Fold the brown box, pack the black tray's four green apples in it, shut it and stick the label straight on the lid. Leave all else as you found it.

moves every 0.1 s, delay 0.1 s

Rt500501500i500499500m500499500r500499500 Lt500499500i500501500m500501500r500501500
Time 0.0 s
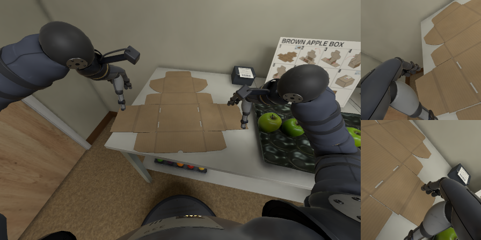C550 R552584331500600500488500599096t515488623i521606624m504606625r487607622l472604602e615586290 L449570340500600500512500401096t515512623i521394624m504394625r487393622l472396602e380546287

R500496500t500509501i500491501m500491500r500491500l500493504 L500496500t500491501i500509501m500509500r500509500l500507504
R500491500t500511501i500487501m500488500r500488500l500491505e501491505 L500491500t500489501i500513501m500512500r500512500l500509505
R500491500t500515501i500486501m500488500r500488500l501491504e503489504 L500491499t500485501i500514501m500512500r500512500l500509504
Rt500513500i500488500m500488500r500488500l501490504 L500495499t500487500i500512500m500512500r500512500l501510504
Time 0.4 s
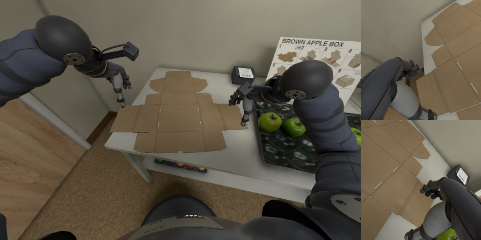C550 R552581331500600500489500599080t515499624i521593625m504595625r488595622l472596607e615583291 L449567340500600500511500401080t515501624i521407625m504405625r488405622l472404607e380545287

R500499499t500513500i500488500m500488500r500488500l500492503 Lt500487500i500512500m500512500r500512500l501508503
Rt500513500i500489500m500488500r500488500l500487502 Lt500487500i500511500m500512500r500512500l500514502
Rt500513500i500488500m500488500r500488500l500487501 Lt500487500i500512500m500512500r500512500l500513501
Rt500511500i500488500m500488500r500488500l500490499 Lt500489500i500512500m500512500r500512500l500510499
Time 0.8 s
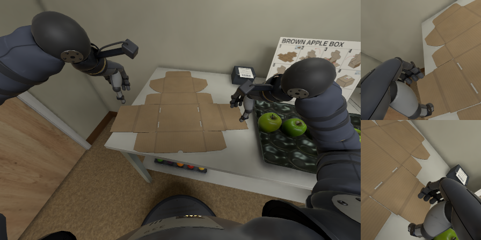C550 R552581331500600500489500599050t515515624i521579626m504581625r488581622l473581610e615583291 L449566340500600500511500401050t515485624i521421626m504419625r488419622l473419610e380544287

R500498500t500509500i500487500m500488500r500488500l500491499 L500499500t500491500i500513500m500512500r500512500l500509499
R500494500t500509500i500488500m500488500r500488500l500490500e500494500 L500494500t500491500i500513500m500512500r500512500l500510500e500494500
R500488500t500509500i500494500m500489500r500492500l500489500e500487499 L500487500t500491500i500506500m500511500r500511500l500511500e500487500
R500481500t500505500i500495500m500495500r500495500l500495500e500482500 L500481500t500492500i500505500m500505500r500505500l500505500e500481500
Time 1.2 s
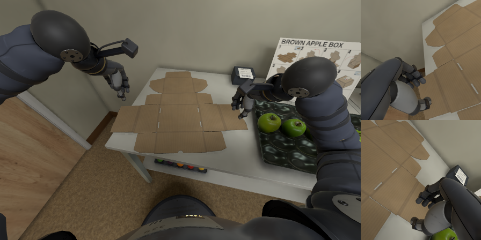C550 R552580331500600500489500599024t515526625i521564626m504566626r488566622l472569609e615583291 L449566340500600500511500401024t515474625i521436626m504434626r488434622l472431609e380544287

R500476500t500504500m500496500r500496500l500496500e499479503 L500477500t500496500m500504500r500503500l500504500e501479500
R500475500t500502499i500497499l500498500e498478504 L500475500t500499499i500503499r500501500e501478501
R500478500t501511497i500494498m500496499e499479502 L500478500t501491497i500506498m500504499e500479500
R500481500t502519494i500490497m500494498e500481500 L500481500t500499500i500499500m500501500e500481500
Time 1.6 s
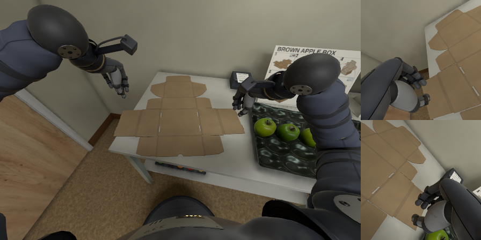C550 R552579331500600500488500599015t515532624i521560625m504562625r488563622l472565609e615582293 L449565340500600500511500401015t516469624i521440625m504438625r488437622l472435609e381543288

R500482500t500501500i500500501m500500499e500482499 L500482499i500498501e500482500
R500481500t499494502i500505501m500502500e500481499 L500481500i500497501e500481500
R500481499m500504501e500480499 L500481500m500499500e500480500
R500481499e500480500 L500481500e500480500
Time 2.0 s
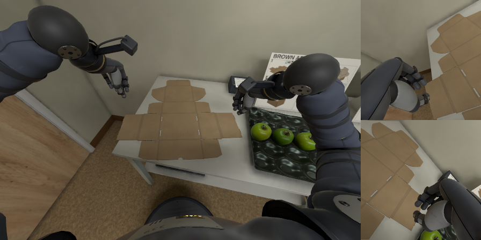C550 R552579331500600500489500599013t515533624i521561625m504562625r488562622l472565609e615582292 L449565340500600500511500401015t515468624i521438626m504438625r488437622l472435609e381544288

R500481500t500498501e500481501 L500481500e500481500
R500482500e500482500 L500482500e500483500
R500482500e500482499 L500482500e500482500
R500480500e500480500 L500480499e500480500
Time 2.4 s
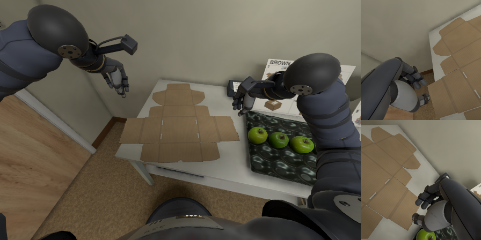C550 R552579331500600500489500599016t515531625i521562625m504562625r488562622l472565609e615582292 L449565340500600500511500401016t515469624i521438625m504438625r488437622l472435609e381544288

R500481500e500481500 L500481499e500481500
R500484500e500483498 L500483500e499483500
R500488500e502485495 L500489500e499485499
L500495500
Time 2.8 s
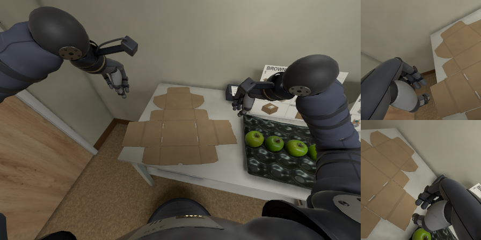C550 R552580331500600500489500599016t515531625i521562625m504562625r488562622l472565609e615583291 L449566340500600500511500401016t515469624i521438625m504438625r488437622l472435609e380544287

hold
hold
hold
hold
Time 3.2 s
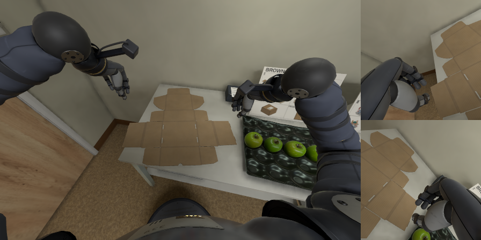C550 R552581331500600500488500599016t515531625i521562625m504562625r488562622l472565609e615583291 L449566340500600500511500401016t515469624i521438625m504438625r488437622l472435609e380544287

hold
L500501499500501500500
L501505499498504500500
L502510498496507499500
L503516497495511498500e496516497
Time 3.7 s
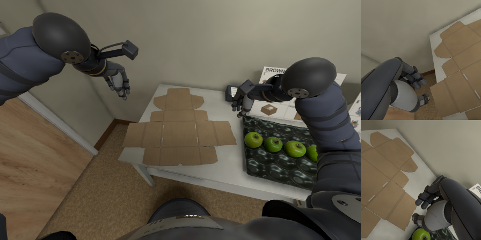C550 R552581331500600500489500599016t515531625i521562625m504562625r488562622l472565609e615583291 L450568340500600498507498400016t515469624i521438625m504438625r488437622l472435609e380546287

L504521496494515498500e495520496
L504525494494518497500e494524493
L505527492494520496500e493528491
L506529491495522494500e494529489
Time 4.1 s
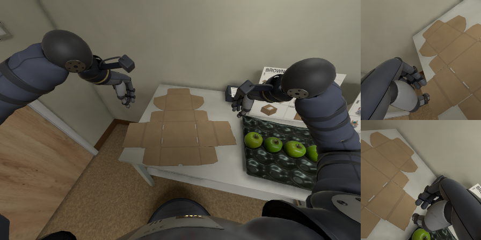C550 R552581331500600500488500599016t515531625i521562625m504562625r488562622l472565609e615583291 L452578337502599489483489402016t515469624i521438625m504438625r488437622l472435609e377557284

L505530490496524492500e492529484
L504531489498525491500e492531481
L503531489501524490500e492530478
L502530490504523489500e492529475
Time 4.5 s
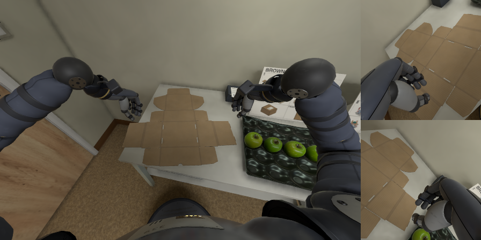C550 R552581331500600500488500599016t515531625i521562625m504562625r488562622l472565609e615583291 L454592332508598482447489416016t515469624i521438625m504438625r488437622l472435609e374570276

L501528490506521489500e492527473
L499527491508518489500e493524472
L497525492510515490500e493520471
L495523494512513491500e494517471
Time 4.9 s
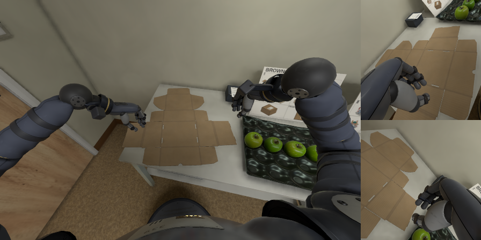C550 R552581331500600500488500599016t515531625i521562625m504562625r488562622l472565609e615583291 L455604329520597488424508436016t515469624i521438625m504438625r488437622l472435609e371580264

L494521495513510492500e495513472
L492519496512507494500e495510473
L491517497512505495500e496507476
L492515498511504496500e497505479
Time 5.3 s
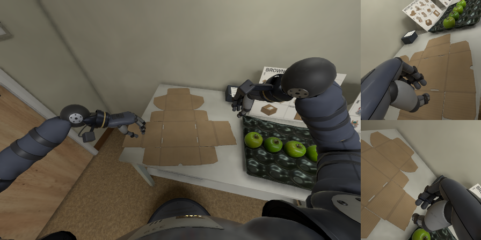C550 R552581331500600500488500599016t515531625i521562625m504562625r488562622l472565609e615583291 L452613327530595503418527450016t515469624i521438625m504438625r488437622l472435609e369585252

L492513498510503498500e498503483
L493511499508502499500
L495508499505501500500
L497504500503500500500
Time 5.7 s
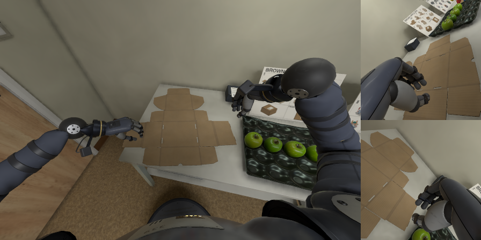C550 R552581331500600500488500599016t515531625i521562625m504562625r488562622l472565609e615583291 L449619327533593514417536458016t515469624i521438625m504438625r488437622l472435609e368586246

L499502500502500500500
hold
L500500499
hold
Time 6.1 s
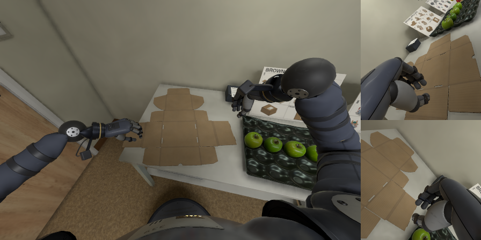C550 R552581331500600500488500599016t515531625i521562625m504562625r488562622l472565609e615583291 L448619327533593517417537459016t515469624i521438625m504438625r488437622l472435609e368586245

hold
R499506506501496501500e508498490 L499513500
R498514514502491502500e516496480 L499528500
R498520520503487503500e516503475 L499539500
R498524523504485504500e509511476 L499545500
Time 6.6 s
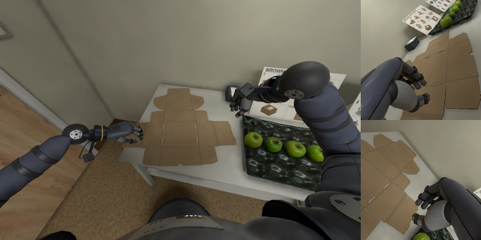C550 R551585335498600502479498598016t515531625i521562625m504562625r488562622l472565609e620583285 L448628327533593517417537459016t515469624i521438625m504438625r488437622l472435609e369590244

R498526525505484504500e502518479 L501541501
R498526525505483504500e499519483 L501532502
R498526525505483504500 L501517502
R498526525505484504500 L501505500
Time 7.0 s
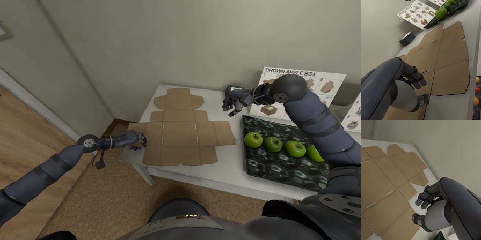C550 R550596346492599506456490589016t515531625i521562625m504562625r488562622l472565609e620590277 L448644327534593516417537459016t515469624i521438625m504438625r488437622l472435609e373597244

R498525525505484504500
R497526525505484504500
R497526526505484504500
R497526526504484504500
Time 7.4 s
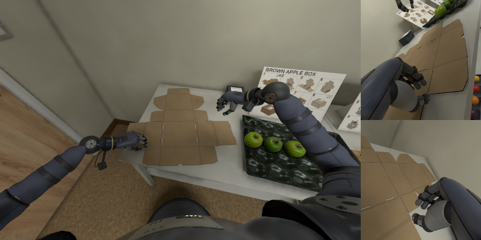C550 R548607358484598510436482575016t515531625i521562625m504562625r488562622l472565609e616596278 L448644327533593517417537459016t515469624i521438625m504438625r488437622l472435609e373597244

R498525525504484504500
R498525525505483504500
R498526525505483504500
R498525526505484504500
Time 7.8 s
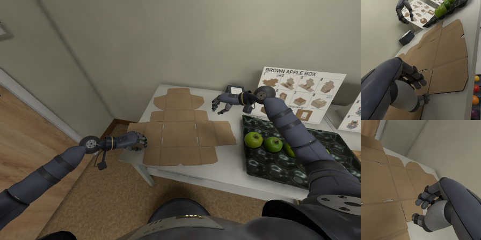C550 R547619369475596511421473555016t515531625i521562625m504562625r488562622l472565609e608601284 L448644327533593517417537459016t515469624i521438625m504438625r488437622l472435609e373597244

R498525525505484503500
R498526525505484503500 L500500500500500499500
R497529524504485503500
R497533520504487503500
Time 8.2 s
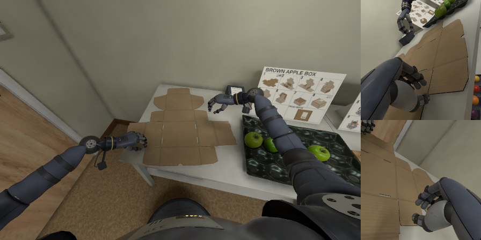C550 R546630380466594510412465532016t515531625i521562625m504562625r488562622l472565609e595602296 L448644327534593517417538459016t515469624i521438625m504438625r488437622l472435609e373597244

R498533511503492502500
R498530502501497500500 L500501500
R499522498 L500504500
R500515499 L500509499
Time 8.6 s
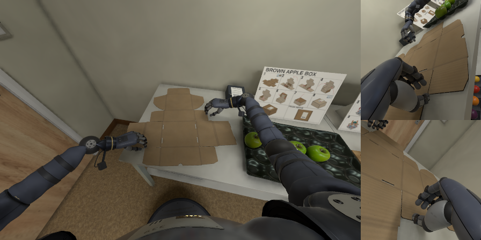C550 R544644384463593509410462521016t515531625i521562625m504562625r488562622l472565609e588603300 L448644327534593517417538459016t515469624i521438625m504438625r488437622l472435609e374597243

R500511500 L500511500
R500510500 L500510500
R501507500 L500507500
R500506500
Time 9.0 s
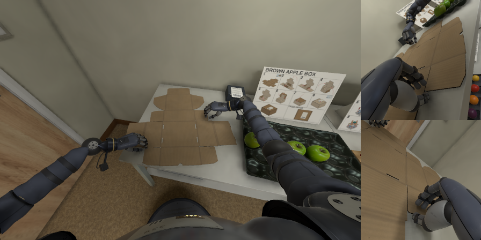C550 R545648385463593509410462521013t515534624i521562625m504562625r488562622l472565609e587604301 L448648328534592517417538459013t515466624i521438625m504438625r488437622l472435609e375599244

Rt500496501 Lt500504501
Rt500495501
Lt499506502
R498504498t500494501 L503503502
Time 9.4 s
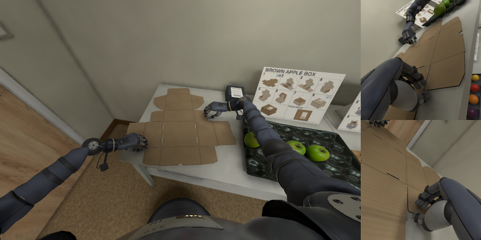C550 R545648385464593509410462521013t515535624i521562625m504562625r488562622l472565609e587604302 L448648328534593517417538459012t515465623i521438625m504438625r488437622l472435609e375599244

R496503495t500493501 L505502504t499507502
R495503494 L507502505t499507502
R495503494t501494501 L507503506
R495503494t502494502 L506503506t499506501
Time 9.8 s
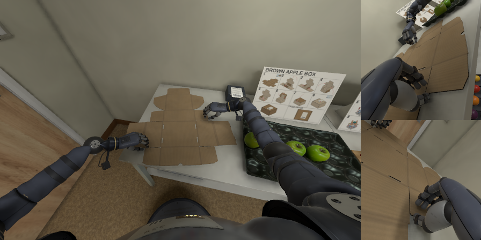C550 R543647382464593509410463521015t514532624i521562625m504562625r488562622l472565609e588605299 L450647330534593517417538459015t516468625i521438625m504438625r488437622l472435609e376600246

R494504496 L505504505
R488504500 L498504501t498505501
R480504503t503497501 L490504498
R475505506t503498501 L484503496
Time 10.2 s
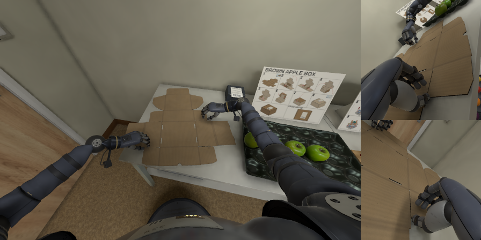C550 R538647383464593509410463521019t513528625i521562625m504562625r488562622l472565609e586606299 L449647330534593517417538459016t515469625i521438625m504438625r488437622l472435609e375600246

R473506507t504500501 L482503495
R474506507 L484504495
R478505506t504500500 L485502496
R486503504t504500500 L486491499
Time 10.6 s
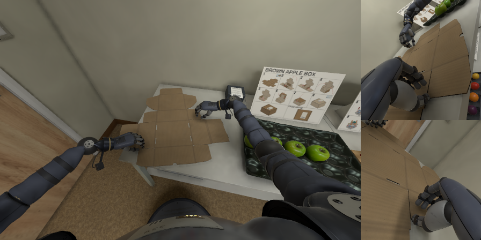C550 R528647386464593509410463521017t515530625i521562625m504562625r488562622l472565609e580606303 L442647328534593517417538459016t514469625i521438625m504438625r488437622l472435609e373597242

R495500502t503500500 L488481505t499504500
R502496501 L490484525500499500500t501499499
R504492501 L492493544t501496499
R504489505t498501499 L493499553
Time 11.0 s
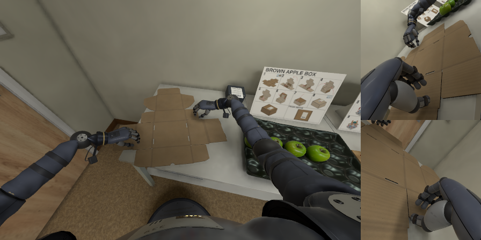C550 R528645386464593509410463521017t518530625i521562625m504562625r488562622l472565609e580605303 L438641338534592517418538458018t514471625i521438625m504438625r488437622l472435609e375598249

R504489507 L492501554500499501500e521508544
R503493510500501500500 L492501554e522503545
R502497512500502500500t499501500 L492500553500498500500e525501546
R501500512500502500500 L492500553e528497547
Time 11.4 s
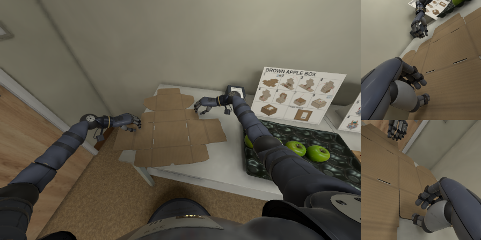C550 R529642390464593509410463523016t516531624i521562625m504562625r488562622l472565609e579602306 L435642362534593517418538457016t515469624i521438625m504438625r488437622l472435609e385600269

R501501511 L492501552e531491548
R501501509500501500500 L494501545501499501500e530487544
R500500507 L495501535
L496500519
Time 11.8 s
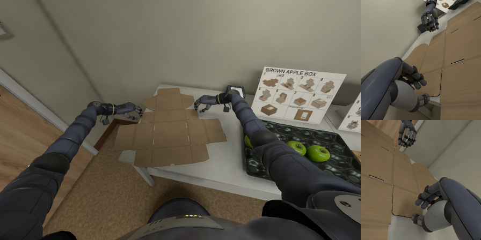C550 R529642394464593510411462524016t516532624i521562625m504562625r488562622l472565609e576599309 L432642382534593517418538456016t515469624i521438625m504438625r488437622l472435609e399595288

L498500506
hold
L500500499500499500500
hold
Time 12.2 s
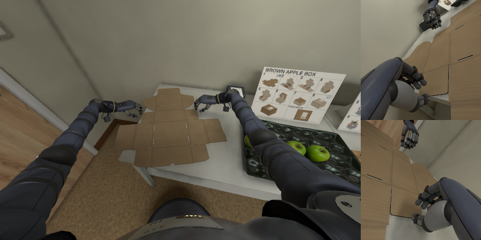C550 R529642395464593510411463524016t516532624i521562625m504562625r488562622l472565609e576599310 L432642383533593518419538456016t515469624i521438625m504438625r488437622l472435609e400594290

hold
R500508497500504500500 L501509502500499501500
R499515495500506500500 L503516503
R497515496500504500500 L506515502500499500500
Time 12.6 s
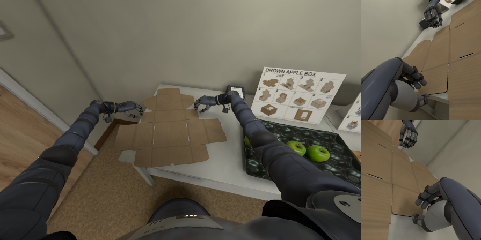C550 R529646394465593511412463529016t516532624i521562625m504562625r488562622l472565609e577602307 L432646384532593518419537455016t515469624i521438625m504438625r488437622l472435609e402595291

R494511499 L507510502
R491507499 L508506501
R490504498 L509501501
R492504498t500497500 Lt501498500
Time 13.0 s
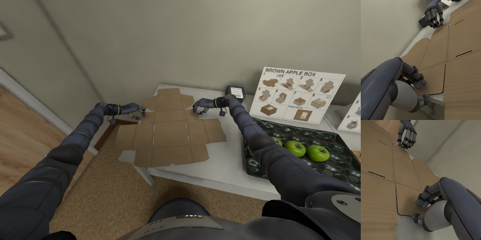C550 R526648394465593512412463530014t514533624i521562625m504562625r488562622l472565609e576604307 L435648385532593519419537454019t513472625i521438625m504438625r488437622l472435609e404596292

R496503499t501497500 L505501501
R496497500t502498500 L505495501t504495499
R495488500t502499501 L506487501t504493499
R492477499t502501501 L510477500t505491498
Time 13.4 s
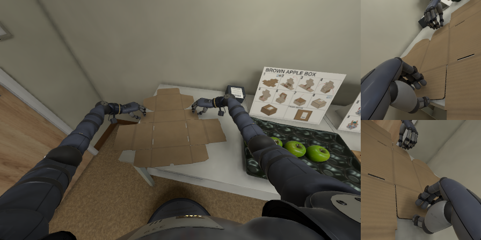C550 R525645393465593512412463530020t514527625i521562625m504562625r488562622l472565609e576604306 L437645385532593518419537454020t513473625i521438625m504438625r488437622l472435609e403596290

R487469498t503504500 L514469500
R480469497t504509499e504496502 L521468501t504490498
R473472497t505512498 L527472502t505489498e496494502
R469480497t507516498 L532481503t506486498
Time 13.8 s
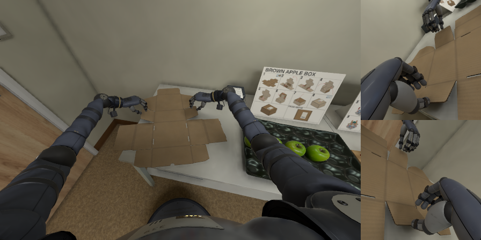C550 R518632393466593513412464530027t510520626i521562625m504562625r488562622l472565609e578602308 L443632386531593519419536454023t512475625i521438625m504438625r488437622l472435609e399593291

R471489497t508518497 L529489503t507485497
R492500500500500504500t509520497 L508500501501501497500t508484497
R517510503501500506500t508515497 L481509499502500494500t506492498
R534518504502500508500t505505499 L464516497504500492500t503499500
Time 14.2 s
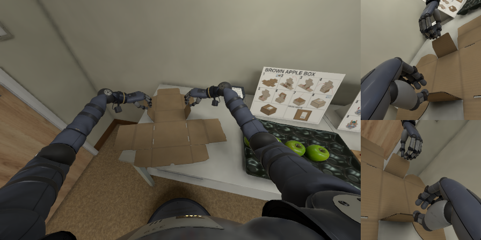C550 R516628392462592514413460529007t519540622i521562625m504562625r488562622l472565609e578602307 L446628386535592520420540455006t519459622i521438625m504438625r488437622l472435609e399594290

R538524502503500510500t501500500 L461523495505500491500t501502501
R532527501503500509500t497493501 L470527495504500492500t497507502
R520527501502500507500t495491502 L482527497503500494500t496508502
R508518501t496492502 L492517499502500497500t496507501
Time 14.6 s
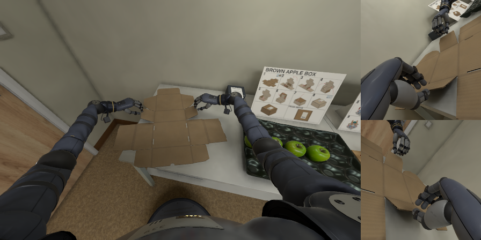C550 R528639393450585517419448527011t517536623i521562625m504562625r488562622l472565609e579605304 L433639384545585526426552458012t517464624i521438625m504438625r488437622l472435609e401598288

L497506500
hold
R500499500500500500500t499499500
hold
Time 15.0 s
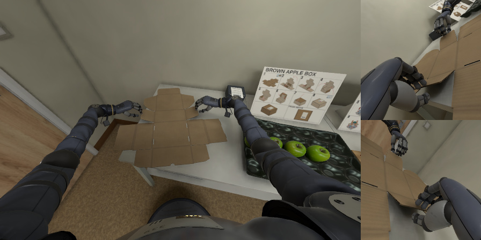C550 R529641393450585517420447527015t516532624i521562625m504562625r488562622l472565609e578605304 L432641384546585526426553458015t515468624i521438625m504438625r488437622l472435609e402598288

R500500500
R499501499 L501501500
R495504498500498500500 L506503500500502500500
R489506497500496500500 L513504500499504500500
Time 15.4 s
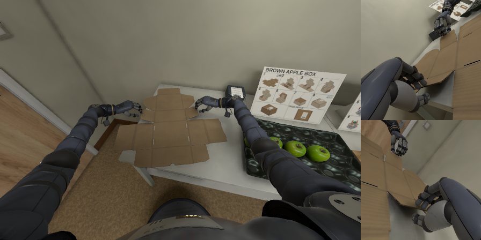C550 R528641393450585517419447526016t515532624i521562625m504562625r488562622l472565609e577605304 L433641384546585526426553459015t515468624i521438625m504439625r488437622l472435609e403598289

R481501498499497498500 L522501502499503501500
R474494498499499496500 L528494503498501504500
R470482497498500491500 L531484503495500509500m500498501e495494501
R468476497496500487500 L532476503494500512500
